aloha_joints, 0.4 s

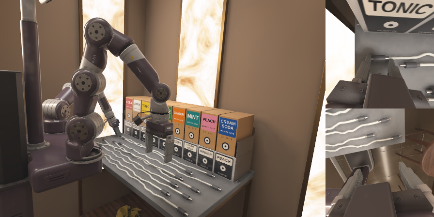R joints 43 5 -3 136 0 42 -43, 253 -367 212, 0 0 -100, 0 -100 0, 94. L joints 34 57 10 73 39 27 -75, 563 450 25, 41 -6 -91, -14 -99 0, 44. Torso joints 657. Base. Camera -192 -848 488, 68 72 -16, 73 -68 5
[0.590, 1.004, 0.167, 1.275, 0.682, 0.463, -1.315, 0.47, 0.750, 0.093, -0.053, 2.374, 0.000, 0.728, -0.750, 1.00, 0.657, 0.000, 0.000, 0.000]

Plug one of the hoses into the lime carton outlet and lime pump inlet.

[0.590, 0.948, 0.145, 1.304, 0.625, 0.502, -1.251, 0.47, 0.750, 0.093, -0.053, 2.374, 0.000, 0.728, -0.750, 1.00, 0.656, 0.000, 0.000, 0.000]
